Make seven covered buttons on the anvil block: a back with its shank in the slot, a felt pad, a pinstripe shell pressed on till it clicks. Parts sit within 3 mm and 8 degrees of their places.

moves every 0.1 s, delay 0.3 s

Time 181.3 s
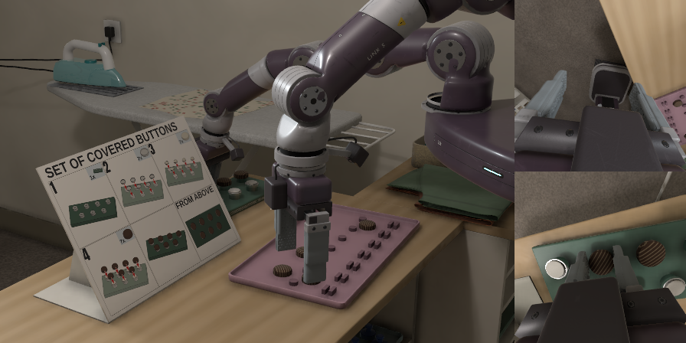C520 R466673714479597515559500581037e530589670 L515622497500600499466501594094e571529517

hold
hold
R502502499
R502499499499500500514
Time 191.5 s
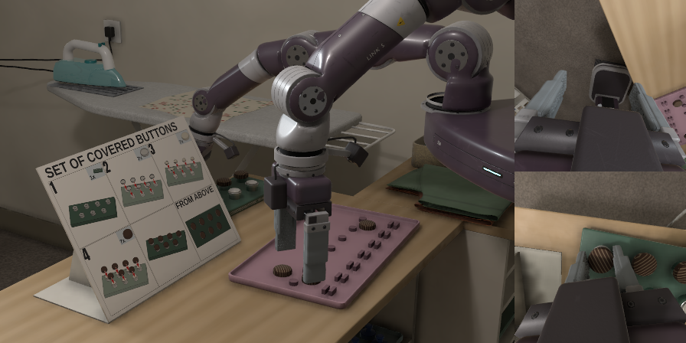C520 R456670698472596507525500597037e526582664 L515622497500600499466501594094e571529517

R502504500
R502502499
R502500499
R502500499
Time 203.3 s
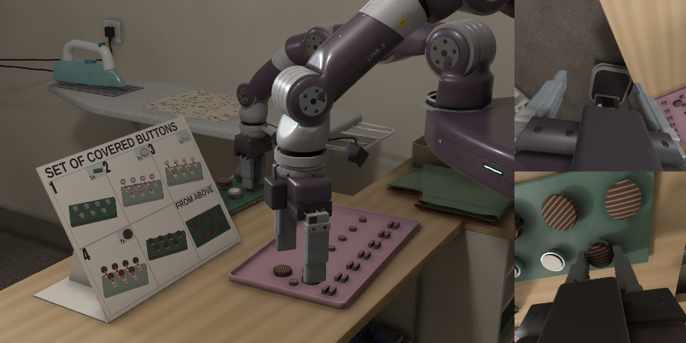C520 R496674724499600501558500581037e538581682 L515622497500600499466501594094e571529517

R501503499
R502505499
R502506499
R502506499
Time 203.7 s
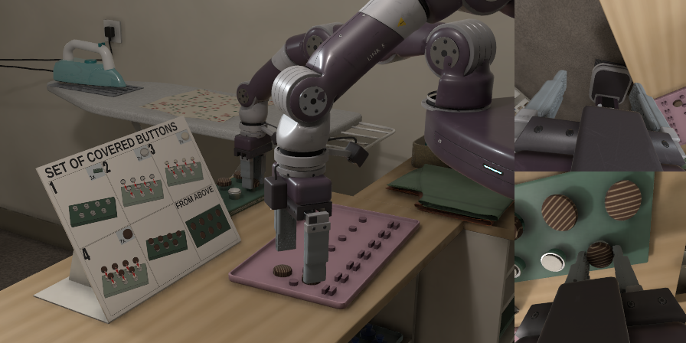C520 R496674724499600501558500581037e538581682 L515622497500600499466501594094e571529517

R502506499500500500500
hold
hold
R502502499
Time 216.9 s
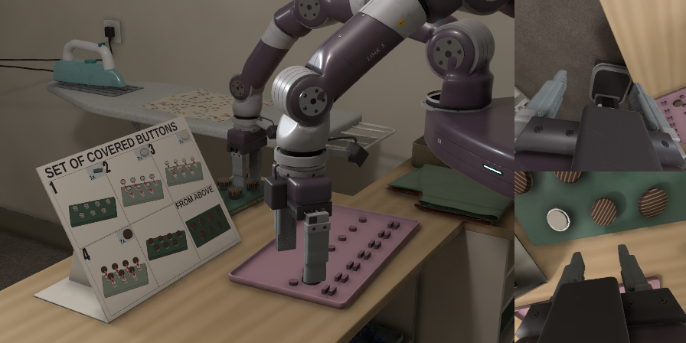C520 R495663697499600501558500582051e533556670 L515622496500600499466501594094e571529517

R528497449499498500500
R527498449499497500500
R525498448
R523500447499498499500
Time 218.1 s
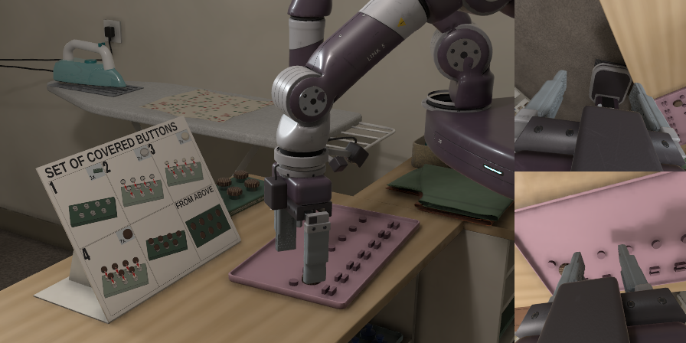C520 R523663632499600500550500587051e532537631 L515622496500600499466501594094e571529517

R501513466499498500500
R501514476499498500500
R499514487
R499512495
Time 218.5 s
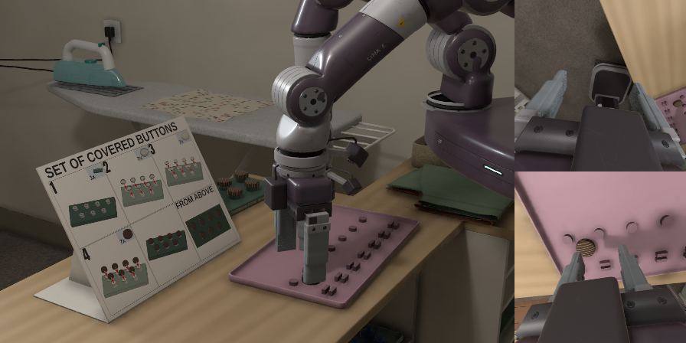C520 R527667611500600501547499588051e533541612 L515622496500600499466501594094e571529517

R499507499
R499503500
hold
hold
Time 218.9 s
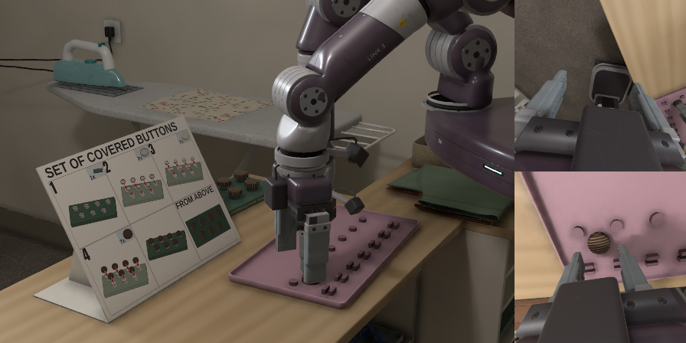C520 R527673605500600500546500589051e535548607 L515622496500600499466500594094e572529517

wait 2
R501500501
hold
R501500501
hold
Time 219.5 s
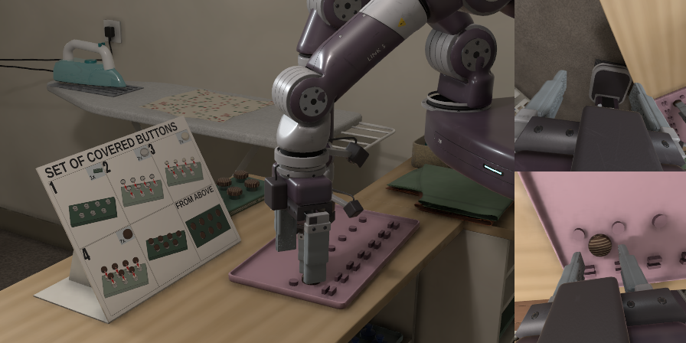C520 R526674605500600500546500589051e536549607 L515622496500600499466500594094e572529517

hold
R501508500
R501516500
R501516500
R500510500
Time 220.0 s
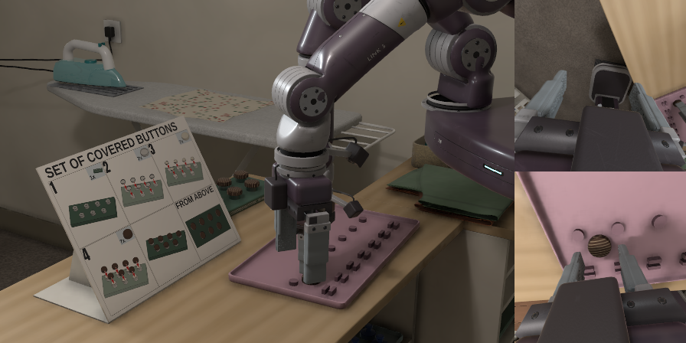C520 R526674605500600500546500589051e536549607 L515622496500600499466500594094e572529517

R500505501
R501502501
hold
hold
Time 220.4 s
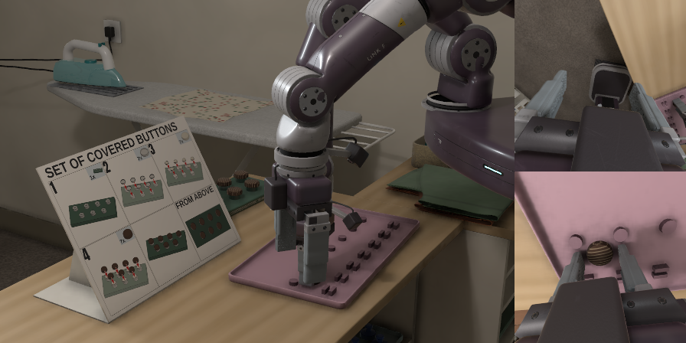C520 R526680605500600500546500589051e535555607 L515622496500600499466500594094e572529517

hold
R501499500500500500476
hold
hold
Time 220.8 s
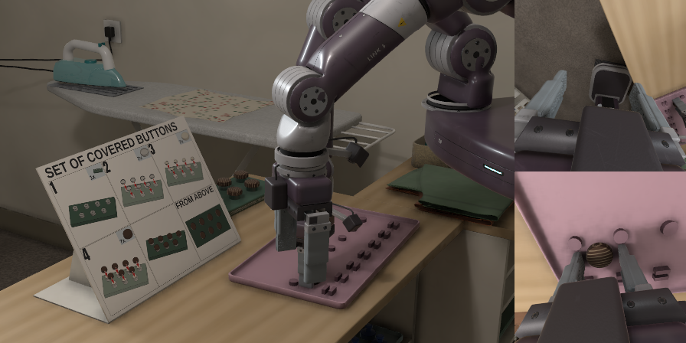C520 R526681605500600500546500589051e535556607 L516622496500600499466500594094e572529517

hold
R501494500
R500484500
R501474505
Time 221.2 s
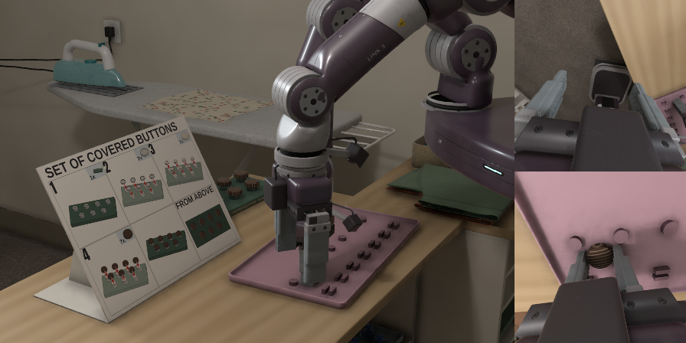C520 R526681605500600500546500589037e535556607 L515622496500600499466500594094e572529517

R502467513500501500500
R503466525
R503470539500502500500
R502475549
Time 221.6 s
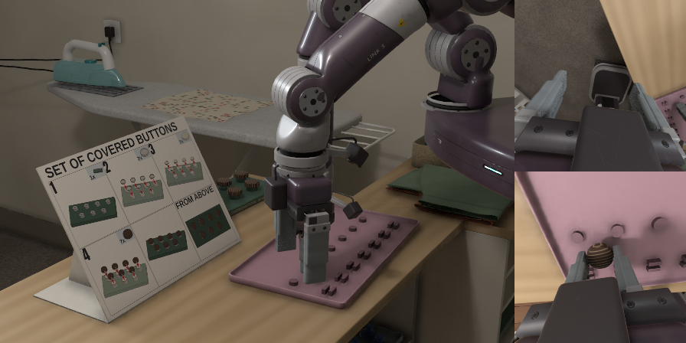C520 R526673606500600500546500589037e536550608 L515622496500600500466500594094e571529517

R501480554501502500500
R499485556501503500500
R495488556
R489490556500502500500
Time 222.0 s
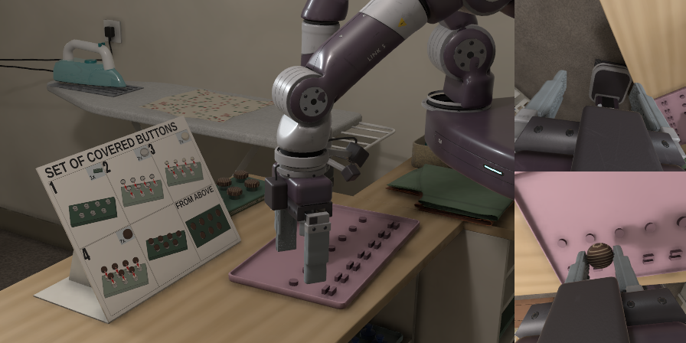C520 R526661623499600499548501588037e539537621 L516622496500600500466500594094e571529517

R484491556500502500500
R480492555501503500500
R476494553
R471496550502502500500
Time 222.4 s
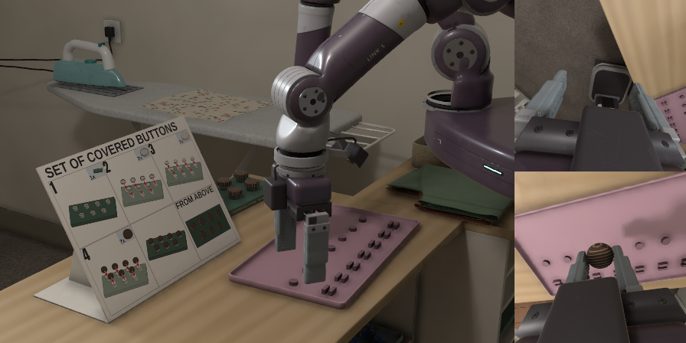C520 R523656646499600499551501586037e539532639 L515622496500600500466500594094e571529517

R467498547501502500500
R463499544501503500500
R460500541501503501500
R457502537
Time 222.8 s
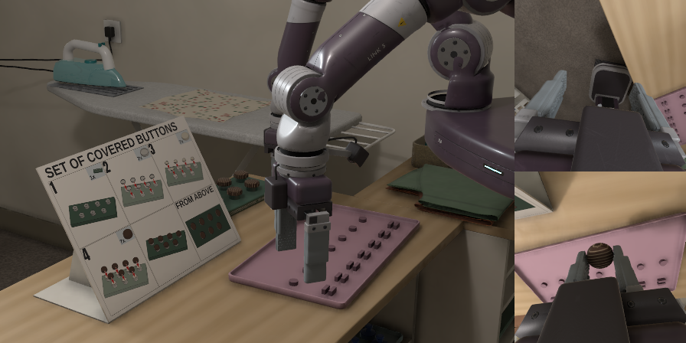C520 R513654668499600500553501585037e540534653 L515622497500600499466500594094e571529517

R454504534501502501500
R454505530501502501500
R457507525501502501500
R464510519501502501500
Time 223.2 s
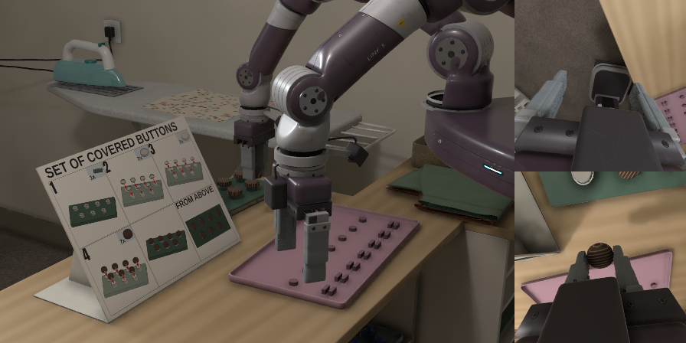C520 R495655684500600500556501583037e535544661 L515622497500600499466501594094e571529517

R472512513501502502500
R483513507501502502500
R493512503501501501500
R499510500
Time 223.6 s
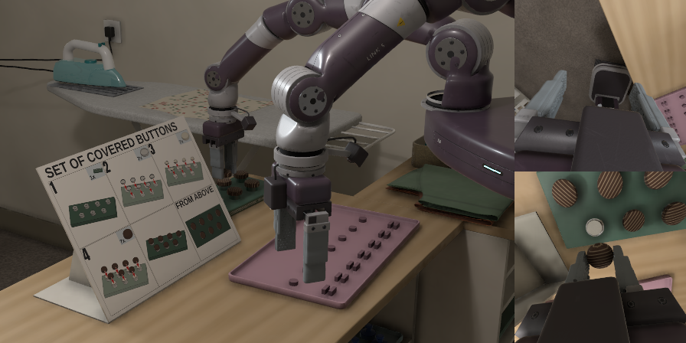C520 R478658695500600500558500581037e528561665 L515622497500600499466501594094e572529517

R501506499
hold
hold
hold
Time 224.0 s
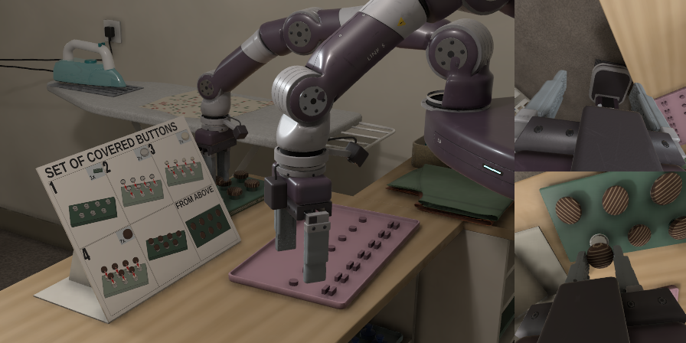C520 R475663696499600501559500581037e527571665 L515622497500600499466501594094e572529517

hold
hold
R502498499
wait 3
R501506499
R502513498
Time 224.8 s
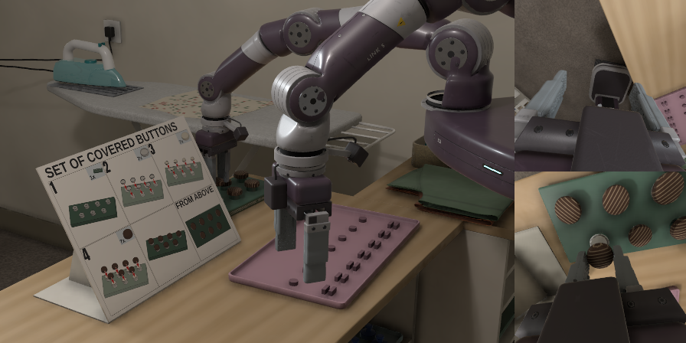C520 R475663696499600501559500581037e527571665 L515622497500600499466501594094e572529517

R502516498
R501515499
R501512499
R501508499
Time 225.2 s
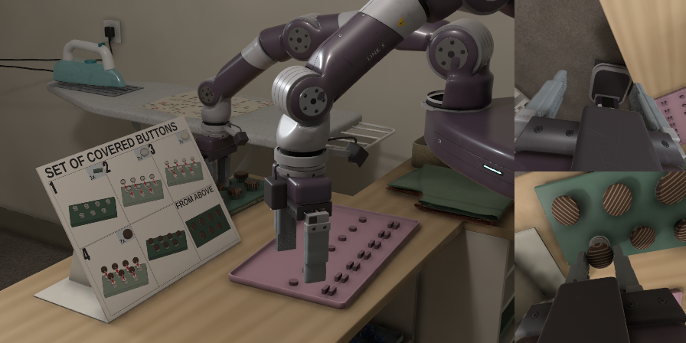C520 R475668696499600501559500581037e527575665 L515622497500600499466501594094e572529517

R501506500
R502505499
R502503499
R502502499
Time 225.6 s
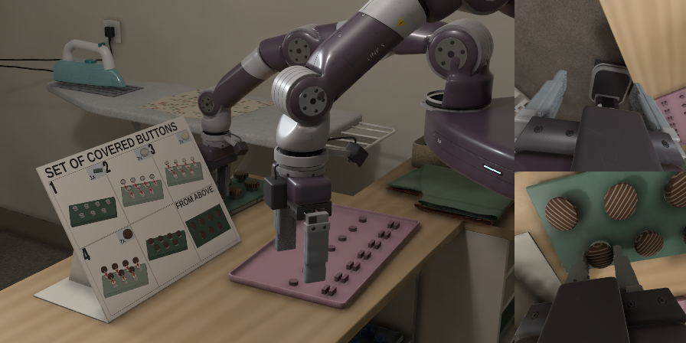C520 R475672695499600501559500581037e527579665 L515622497500600499466501594094e572529517

R501501500
hold
hold
hold
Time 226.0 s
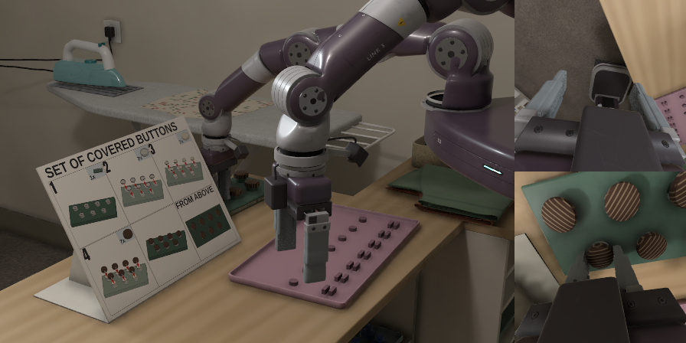C520 R475674695499600501559500581037e527581665 L515622497500600499466501594094e572529517

R501502499
R502504499
R502505499
R502506499
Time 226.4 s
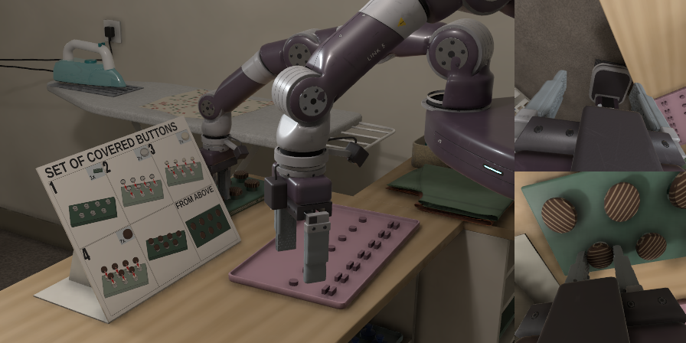C520 R475674696499600501559500581037e527582665 L515622497500600499466501594094e571529517

R502506499
hold
hold
R501503499
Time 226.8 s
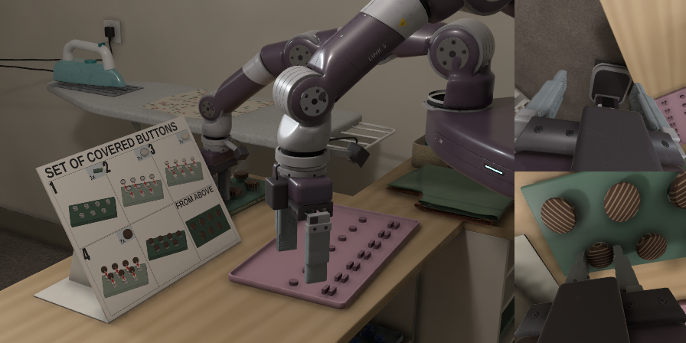C520 R475675696499600501559500581037e527583665 L516622496500600500466500594094e571529517

R501499499499500500514
hold
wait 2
R502495499
R502487500
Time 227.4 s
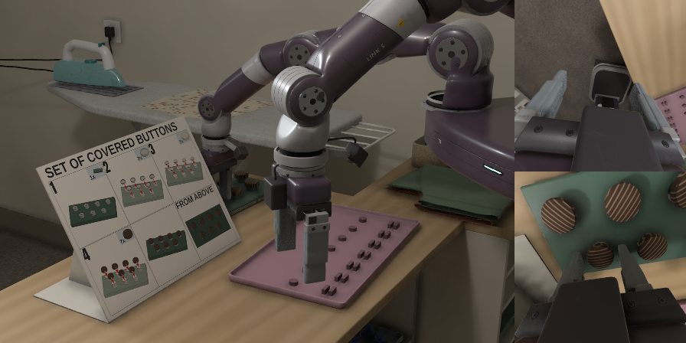C520 R475675695499600501559500581051e527582665 L515622497500600499466501594094e571529517

R501477500500500500540
R501469500500500500540
R502463499500500500538
R503457500
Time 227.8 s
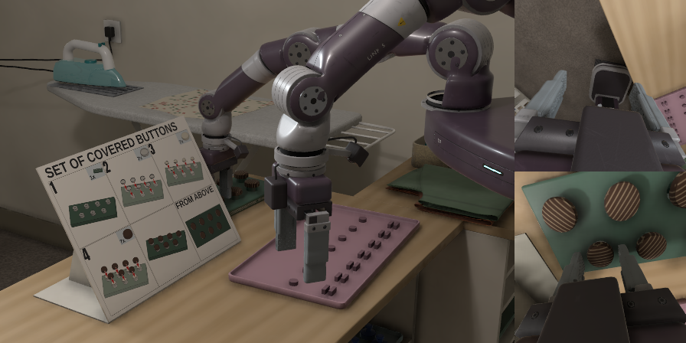C520 R475673696499600501559500581051e527580665 L515622497500600499466501594094e572529517

R505453500
R508451501
R512452502499500499500
R518459503
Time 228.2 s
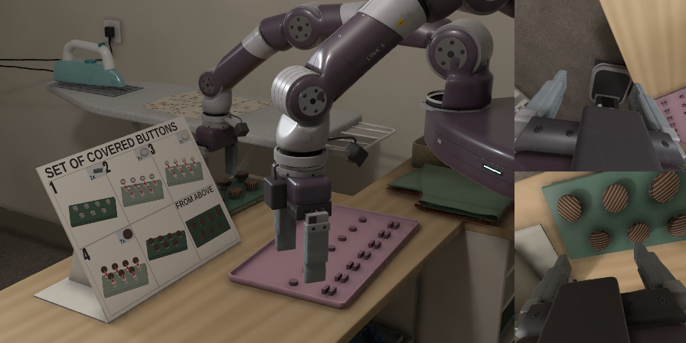C520 R475658696498600501559500581094e527566665 L515622497500600499466501594094e572529517

R523468503499500498500
R525480503
R523489503
R515496502
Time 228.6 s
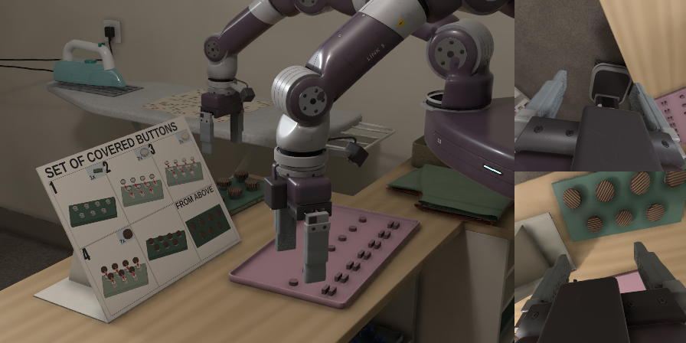C520 R480640696498600500559501581094e532549665 L515622497500600499466501594094e571529517

R507498500
hold
hold
hold
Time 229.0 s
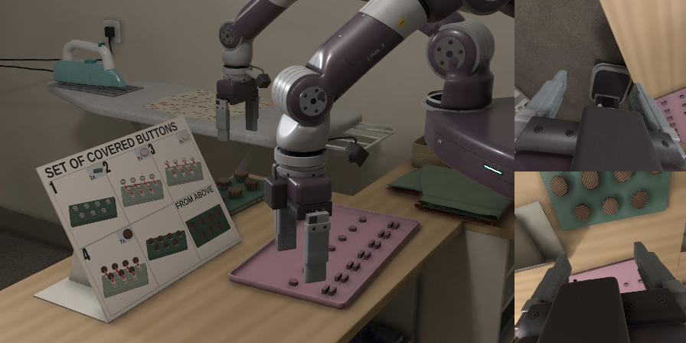C520 R488634697499600500559500581094e536540665 L516622497500600499466501594094e571529517

hold
hold
hold
hold
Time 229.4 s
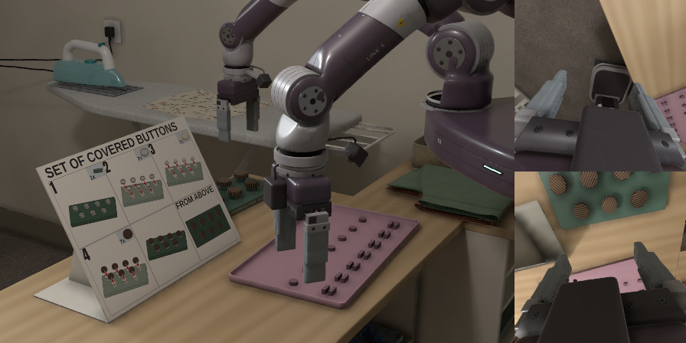C520 R489635697500600500559500581094e536540665 L515622497500600499466501594094e571529517

hold
hold
hold
hold
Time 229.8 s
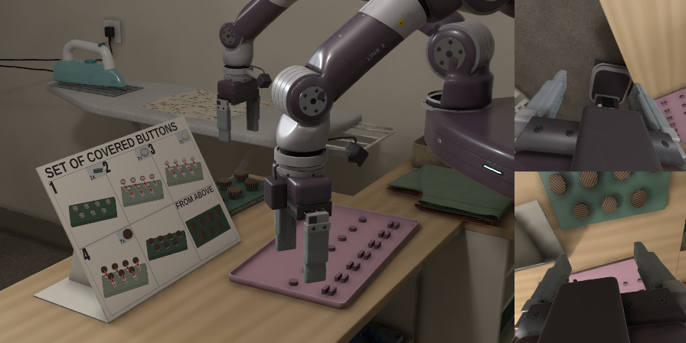C520 R489635697500600500559500581094e536540665 L515622497500600499466501594094e571529517

hold
hold
hold
hold
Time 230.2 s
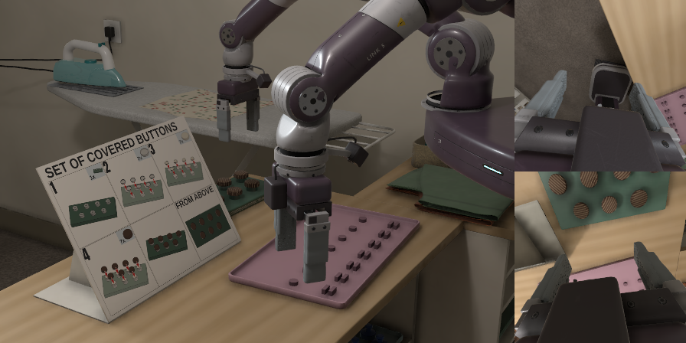C520 R489635697500600500559500581094e536540665 L515622497500600499466501594094e571529517

done
